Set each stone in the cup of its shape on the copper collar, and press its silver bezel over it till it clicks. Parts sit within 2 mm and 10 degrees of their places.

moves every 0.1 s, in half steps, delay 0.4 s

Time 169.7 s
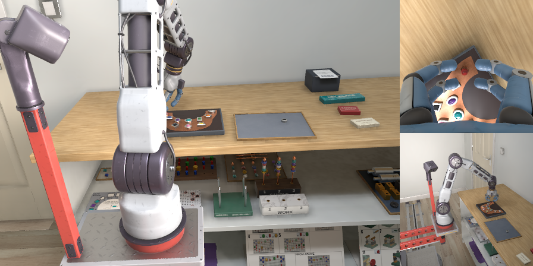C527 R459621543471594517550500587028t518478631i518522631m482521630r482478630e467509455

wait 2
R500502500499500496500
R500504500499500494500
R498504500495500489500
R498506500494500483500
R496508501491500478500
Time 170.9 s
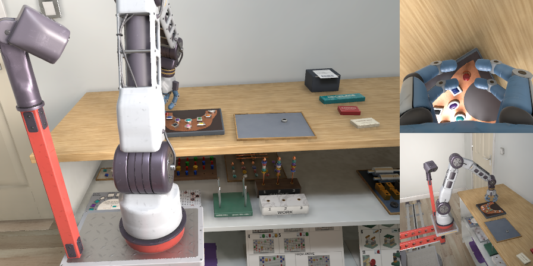C527 R459624543483598512550498587028t518478631i518522631m482521630r482478630e464510458

hold
hold
R502510500t500504500i500496500m500497500r500503500
R504518499t500508500i500493500m500494500r500507500
R502514500t500510500i500490500m500490500r500510500
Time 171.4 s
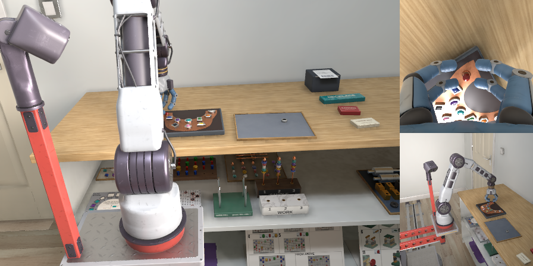C527 R459625544497600507550496586028t518478631i518522631m482521630r482478630e461511460

Rt500508500i500495500m500495500r500507500
Rt500501500i500495500m500495500r500505500
Rt500501500i500496500m500497500r500504500
Rt500497500i500498499m500499500r500501500
Rt500500499i500497498m500496498r500504498
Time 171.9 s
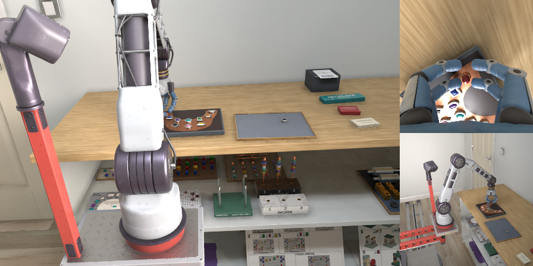C527 R459627543497600507550496586010t518488631i518514631m482514630r482486630e461511461

R500500500t500502497i500494496m500493496r500507496
Rt500504497i500494496m500492495r500508495
hold
R500498500i500498499
R500488500
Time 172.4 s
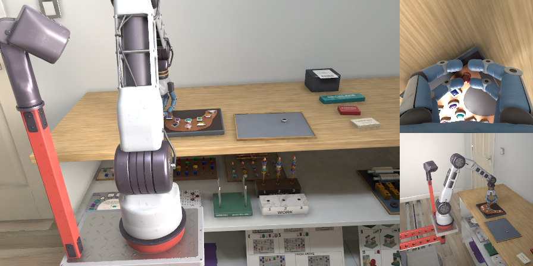C527 R459627543497600507550496586007t518487630i518510630m482513631r482487631e461511461

R500478500500500502500
R500478500504498509500
R498484500506498519500
R498490500507498523500
R498498500510498524500
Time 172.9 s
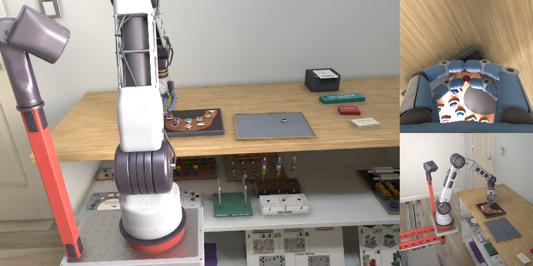C527 R459625543496600507550496586000t518491628i518505627m482513630r482487631e461511461

R500510500510500524500
R502518501509500522500
R502514500505500513500
R502504500
hold
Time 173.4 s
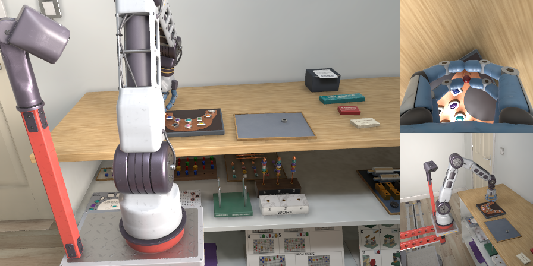C527 R458623544476596515549499587000t518491628i518505627m482513630r482487631e465510457

hold
R500500500500500502500
R502502500502500508500
R505504497503500514500
R505506497502500510500
R502506500
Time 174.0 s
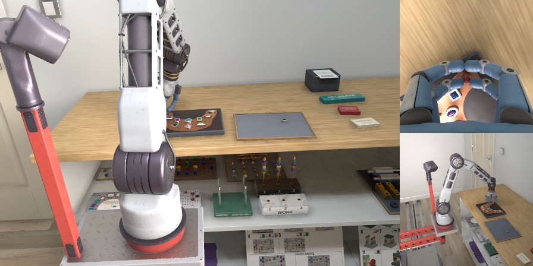C527 R458625544470594517549500587000t518491628i518505627m482513630r482487631e466510458

R500504500
R500502500
hold
hold
hold
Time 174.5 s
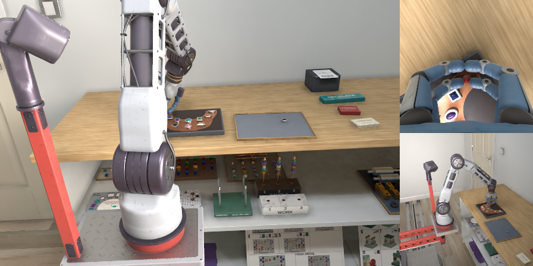C527 R459626543464592518549502587000t518491628i518505627m482513630r482487631e468510459

hold
R500502500
R500504500
hold
Rm500492496
hold
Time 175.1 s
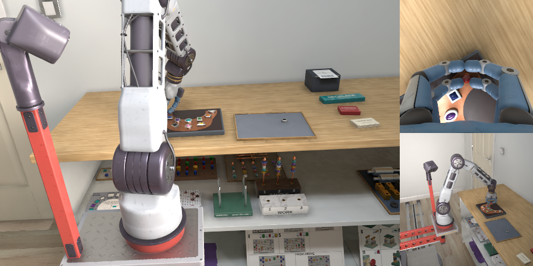C527 R459626543464592519549502587000t518491628i518505627m482513630r482487631e468510459

hold
Rt500499500i500501500m500493496r500507496
Rt500495502i500507502m500499498r500501498
Rt500490504i500513504m500506500r500494500
Rt500490503i500514504m500508501r500492501
Ri500510502m500508501r500492501
Rt500497500
hold
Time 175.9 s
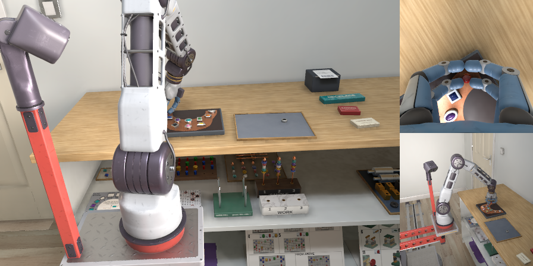C527 R459627543464592519549501587005t518488629i518509628m482513630r482487630e468510459

Rm500502501
hold
hold
hold
hold
R498488500t500497500i500503500m500505501r500497500
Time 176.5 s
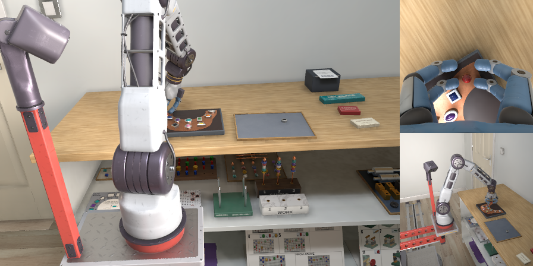C527 R459627543464592519549502587026t518479631i518521631m482521630r482479630e468510459

R504474499t500496500i500505500m500507501r500496500
R530462495i500504500m500504500r500496500
R560460492
R588472488500500498500
R607490483m500499500
R617500481
R619502483500500498500
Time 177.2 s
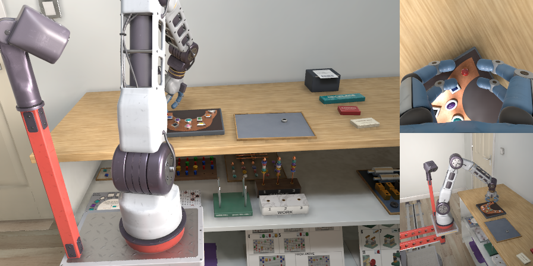C527 R465619542464592519549501587034t518475631i518525631m482526631r482475631e469509454

R619500483499500496500
R617502481497502497500
R617502483
R617500483499500496500
R617500483
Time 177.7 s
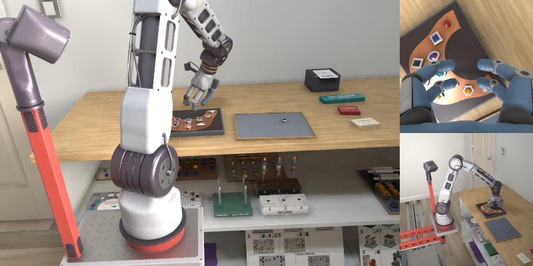C527 R493618537465592519549501587035t518475631i518525631m482525631r482474631e477510454

R617502483499500496500
R617502483
R617502481
R617514481499502496500
R615526481
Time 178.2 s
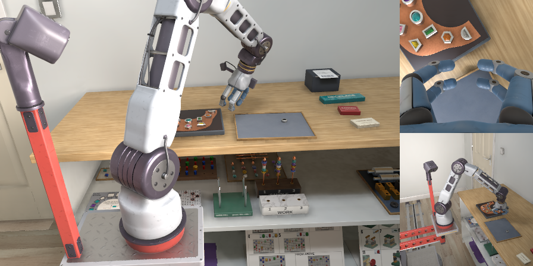C527 R525618532467593518550501587035t518475631i518525631m482525631r482474631e491514457

R599534485
R577536488500500498500
R546530493499500496500
R522520497
R506510501
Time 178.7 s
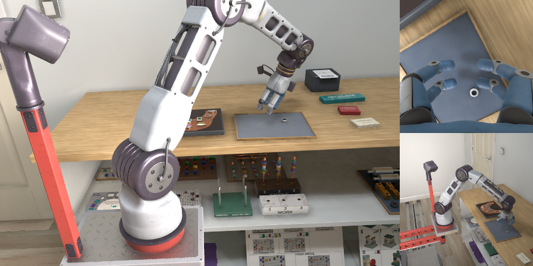C527 R560623526469593518550501586035t518475631i518525631m482525631r482474631e512525461

hold
hold
hold
R500508500t500504500i500496500m500496500r500503500
R500516500t500507500i500493500m500493500r500507500
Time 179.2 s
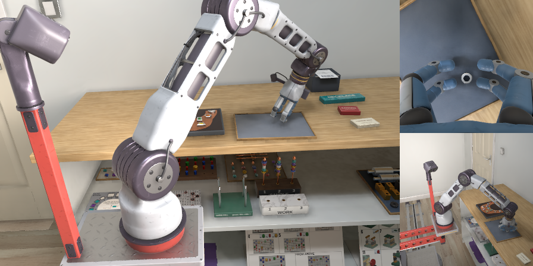C527 R566628525470594517550500586035t518475631i518525631m482525631r482474631e517529463

R498512500t500510500i500490500m500490500r500510500
Rt500509500i500489500m500489500r500511500
R500500500t500508500i500495500m500495500r500505500
Ri500495500m500497500r500501500
Rt500495499i500498499m500496498r500504498
Rt500495498i500496497m500493496r500506497
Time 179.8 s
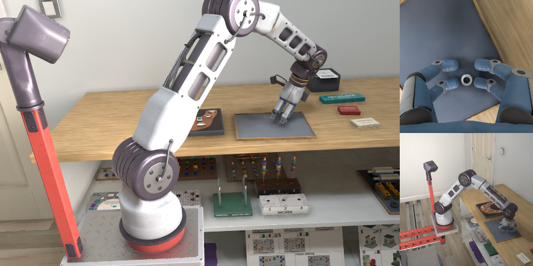C527 R566630525470594517550500586018t518483631i518518631m482518631r482482631e517529463

hold
Rr500507497
R500500500i500498499m500493496r500508496
R500496500t500501499i500498499m500492496
R500486500i500498499m500491495r500509495
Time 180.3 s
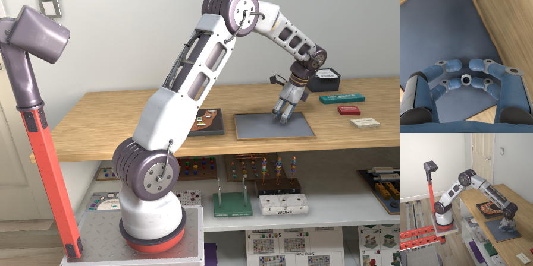C527 R566630525471594517550500586011t518484630i518511630m482515631r482483631e517529463

R494474501t500502499i500497499m500490495r500510495
R468464505t500502499i500497499m500489494r500511494
R437458511t500502499i500497499m500488494r500512494
R409460515t500502499i500498498m500487493r500513493
R391470517i500498498
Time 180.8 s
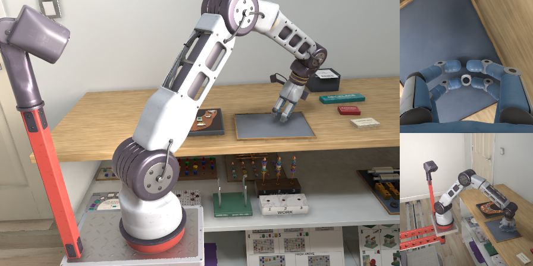C527 R566627525471594517550500586007t518485628i518508627m482515631r482483631e516528462

R381484519i500498499m500486493r500514493
R381496517m500486493
R381500517m500486492
R383498517
R383500519500498500500r500514492
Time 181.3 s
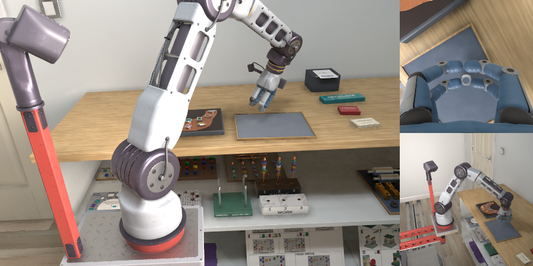C527 R544618529471594517550500586001t518487627i518504625m482515631r482483631e503519459

R381500519
R381500517
R383498517
R383500519
R383500519
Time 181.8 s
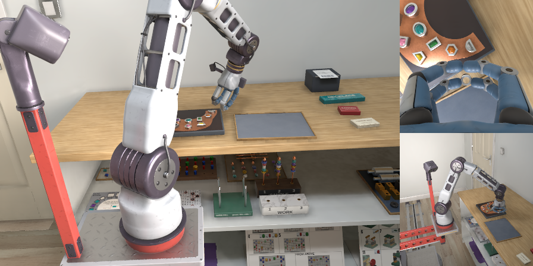C527 R511619535471594517550500587000t518488627i518503625m482515631r482483631e486512456

R383500519
R387500516
R403510514
R425520511
R455522508
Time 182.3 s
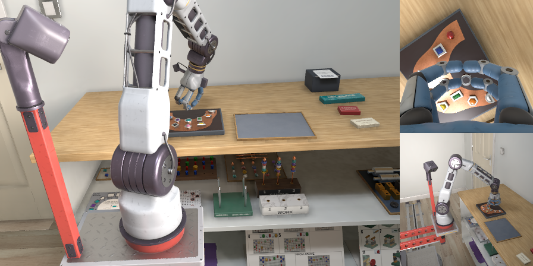C527 R476618541471594517550500587000t518488627i518503625m482515631r482483631e471509454

R480516503
R496508501
R500502500
hold
R500500500
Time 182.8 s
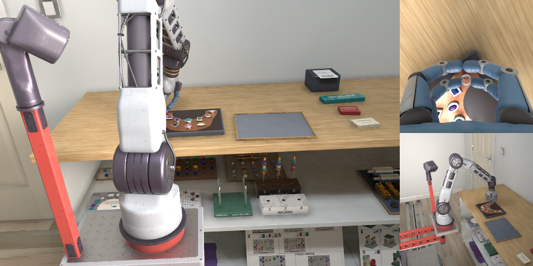C527 R458623544471594517550500587000t518488627i518503625m482515631r482483631e466509456

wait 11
R498504500497500497500
R499508502497500495500
R499512502497500497500
R500512500
R502514500
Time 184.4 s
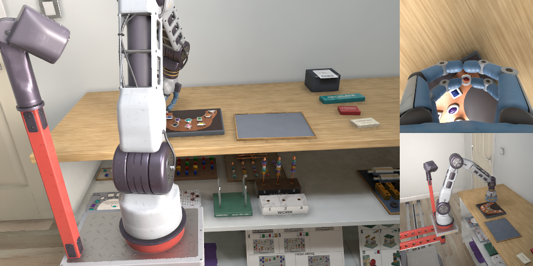C527 R458623544471594517550500587000t518488627i518503625m482515631r482483631e466510457

R502514500
R500516500
R500522500r500514493
R500522498m500487494
R500516498
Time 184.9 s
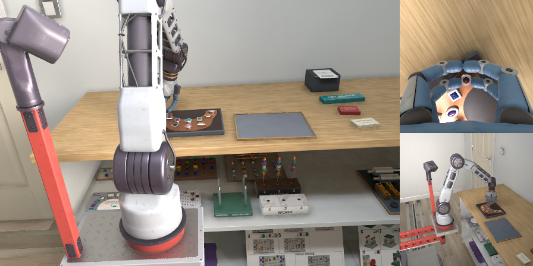C527 R458626544473595515550500587000t518488627i518503625m482515631r482483631e466510459

R500504498
R500492498
R500492498
R500494500m500486493
hold
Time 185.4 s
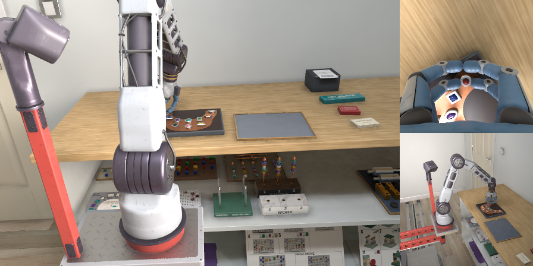C527 R458627544474595515550500587000t518488627i518503625m482515629r482483629e466511460

hold
hold
hold
R500496500
hold
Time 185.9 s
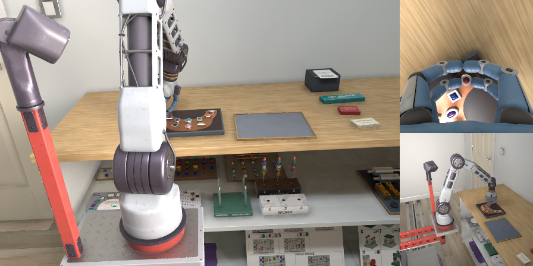C527 R458626544473595515550500587000t518488627i518503625m482515631r482484631e466510459

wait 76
R500498500
Rt500499500i500503501m500489493r500511493
R500486500t500494502i500511504m500498497r500503497
R500468498t500490504i500518505m500506499r500495499
R501440494t500491503i500517504m500509500r500492500
R500422490
R500408482
R500406475
R501412471
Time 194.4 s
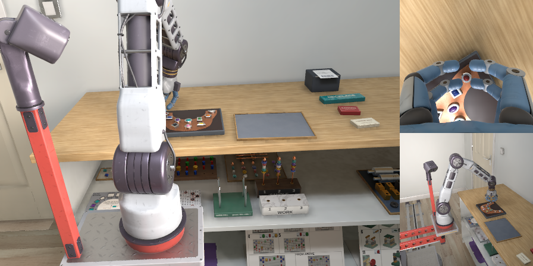C527 R458621544473595515550500587020t518480630i518516629m482517630r482483629e466510457

R500426473
R499442480
R501458485
R501478494
hold
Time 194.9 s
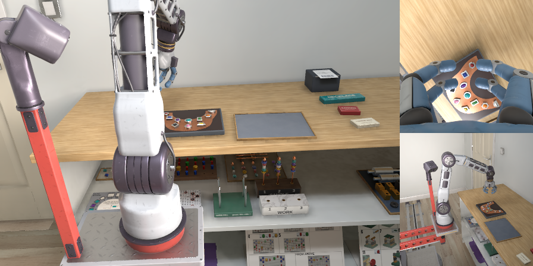C527 R458595537473595515550500587031t518477631i518523630m482523631r482477630e464505439

hold
R500500500
hold
hold
hold
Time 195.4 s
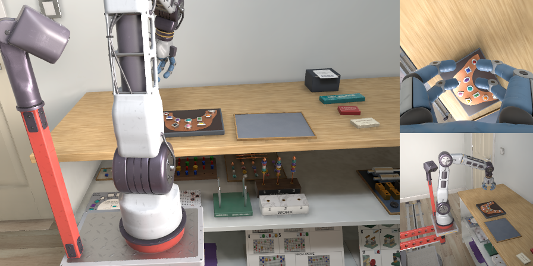C527 R458589535473595515550500587031t518477631i518523630m482523631r482477630e463504435

hold
hold
hold
hold
hold
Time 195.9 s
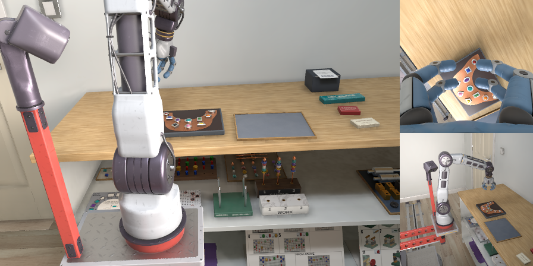C527 R458589535473595515550500587031t518477631i518523630m482523631r482477630e464504435

hold
hold
hold
hold
hold
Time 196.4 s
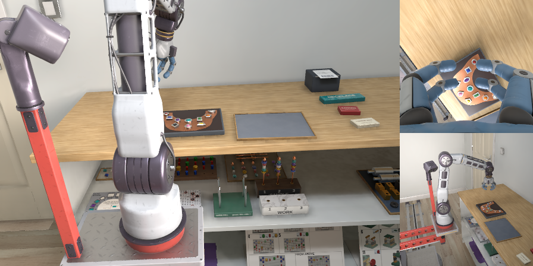C527 R458589535473595515550500587031t518477631i518523630m482523631r482477630e464504435

done
